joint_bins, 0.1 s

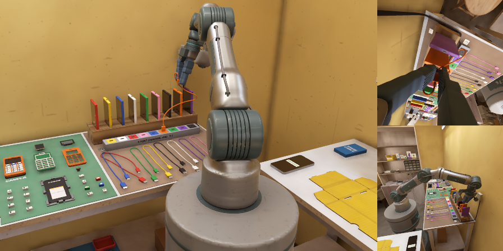R joints 1 51 51 18 89 -121, 703 63 199, -19 30 -93, -88 -47 3, 11. Torso joints 171. Base. Camera -764 212 622, 91 -11 -39, -11 -99 3

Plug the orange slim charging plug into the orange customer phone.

127 129 129 127 126 129 2 128 128 128 128
